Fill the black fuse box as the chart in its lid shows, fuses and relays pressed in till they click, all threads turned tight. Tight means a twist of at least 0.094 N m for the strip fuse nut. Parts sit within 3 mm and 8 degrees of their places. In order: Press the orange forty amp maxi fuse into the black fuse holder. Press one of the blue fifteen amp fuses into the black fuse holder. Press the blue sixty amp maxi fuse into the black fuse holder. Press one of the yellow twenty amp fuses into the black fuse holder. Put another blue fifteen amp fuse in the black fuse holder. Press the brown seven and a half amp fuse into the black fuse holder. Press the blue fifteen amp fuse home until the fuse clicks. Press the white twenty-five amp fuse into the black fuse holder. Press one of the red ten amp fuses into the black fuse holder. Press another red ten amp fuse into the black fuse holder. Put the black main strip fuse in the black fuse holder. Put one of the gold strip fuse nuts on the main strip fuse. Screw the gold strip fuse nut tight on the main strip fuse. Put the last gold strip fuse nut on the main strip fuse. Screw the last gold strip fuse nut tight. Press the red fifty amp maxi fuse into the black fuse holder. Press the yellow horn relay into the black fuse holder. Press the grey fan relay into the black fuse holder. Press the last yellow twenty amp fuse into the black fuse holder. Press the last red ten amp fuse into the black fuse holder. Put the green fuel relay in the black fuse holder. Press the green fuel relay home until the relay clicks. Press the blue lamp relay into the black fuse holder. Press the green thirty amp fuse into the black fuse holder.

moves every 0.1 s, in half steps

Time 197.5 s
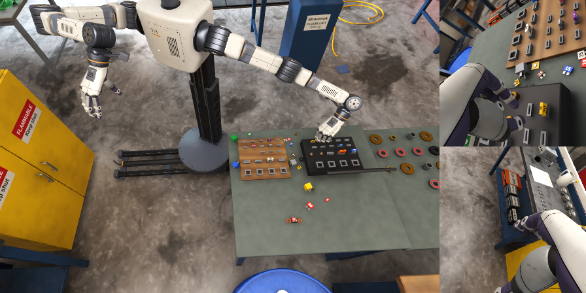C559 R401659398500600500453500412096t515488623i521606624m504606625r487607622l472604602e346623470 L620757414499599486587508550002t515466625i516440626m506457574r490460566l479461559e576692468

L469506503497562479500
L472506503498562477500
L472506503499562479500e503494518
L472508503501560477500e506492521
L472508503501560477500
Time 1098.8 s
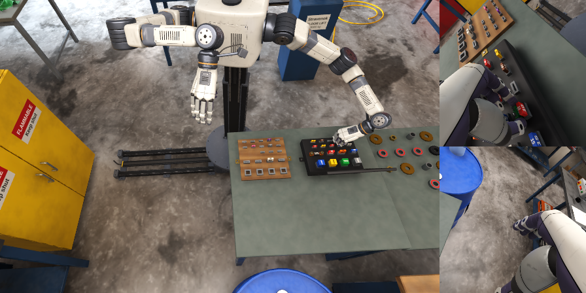C559 R492659389500600500477500403096t515488623i521606624m504606625r487607622l472604602e420623443 L649769416500600500600500499008t515470624i515436626m506457574r490460566l479461560e642696481

Lt500497500i501506500
Lt500499500i500504499
Lt500495498i501508497m500500498r500500498l500499498
L503500500t500493498m500500497r500500497l501500497e506492499
L500490500t501491498i501508498m500500497l501500497
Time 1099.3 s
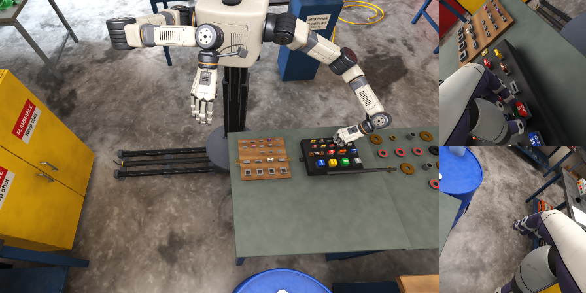C559 R492659389500600500477500403096t515488623i521606624m504606625r487607622l472604602e420623443 L649769416500600500600500499006t515470624i516440625m506456573r490460564l479461558e643696481

L500476500m500500497r500500497l501500497
L500462500m500500497r500500497
L500466500t501493498m500500497l500500498
Lm500500497r500500497l500499498
L500498500502502501500
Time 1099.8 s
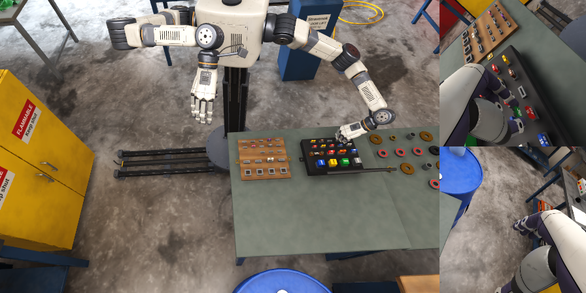C559 R492658389500600500477500403096t515488623i521606624m504606625r487607622l472604602e420623443 L649762416500600500600500499006t515469624i515439626m507456569r490460561l479461555e644692483

Lt501492498m500500497r500499498l500499498
hold
L497492500500496497500
L496476499499490494500m500499498r500499499l500499499
L481468492499482492500
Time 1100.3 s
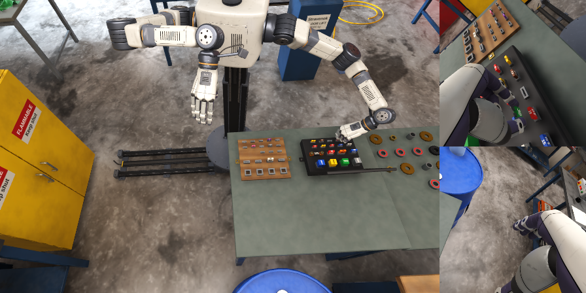C559 R492659389500600500477500403096t515488623i521606624m504606625r487607622l472604602e420623443 L649760416502600500600498502006t515469624i515439626m507456565r490459558l478459552e645692485

L457474477499474489500
L436484465499470486500
L426492457497470485500
L423498454496470486500e499502502
L425500456496470486500
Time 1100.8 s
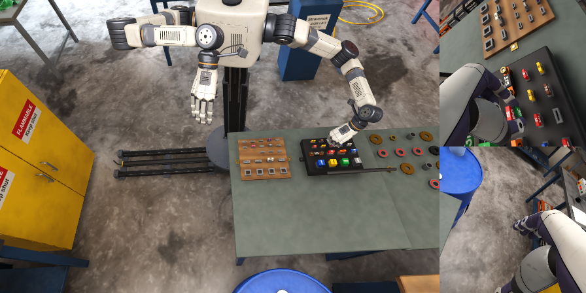C559 R492659389500600500477500403096t515488623i521606624m504606625r487607622l472604602e420623443 L633756407514599501595486527007t515469624i515439626m507455564r490458557l478459552e645692489

L430500460495472488500
L433500462493474486500
L434500461492474488500
L437500463493476489500
L439500464493476489500
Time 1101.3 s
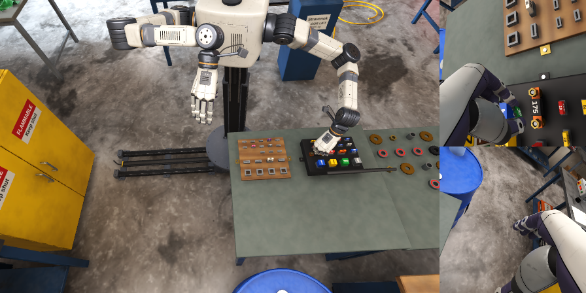C559 R492659389500600500477500403096t515488623i521606624m504606625r487607622l472604602e420623443 L616756396526596501583477550006t515469624i515439626m507455564r490458557l478459552e645692483

L439500464493476489500
L434502463492476488500
L431502461490474487500
L428502458490474487500
L424500457489474485500
